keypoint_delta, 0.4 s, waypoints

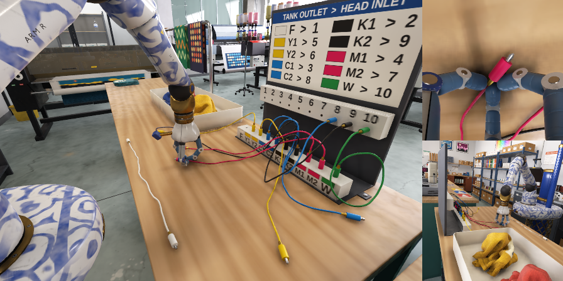R -89 371 604, 0 100 1, 19 -1 98, 6, tips 0 -16 132, 13 7 131, -2 2 132. Base. Camera 1190, -1 44 90, 100 3 0

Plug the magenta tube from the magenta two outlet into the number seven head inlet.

R500501500501499505499499494t500506498i494497497m505497496 B500500500
